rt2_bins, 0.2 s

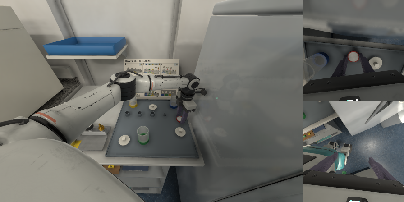R 161 -243 1179, 0 0 -100, 0 -100 0, 128. L 589 106 883, 0 0 -100, -71 -71 0, 46. Base. Head 31 40. Camera 142 44 1371, 65 40 -64, 52 -85 0

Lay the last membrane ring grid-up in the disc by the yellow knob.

0 128 128 128 128 128 128 0 127 128 138 128 128 128 183 128 128 128 128 128
